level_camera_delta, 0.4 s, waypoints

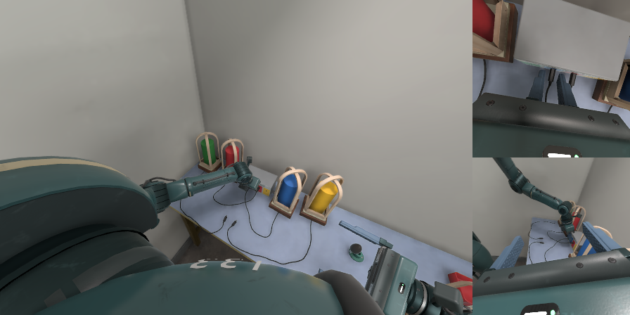R 229 401 129, -77 7 63, 55 -43 72, 110. L 68 620 484, 23 89 39, 86 0 -51, 23. Base. Head 31 42. Camera 675, 0 67 74, 100 0 0

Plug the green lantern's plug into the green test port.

R500500500 L494487491500500500499
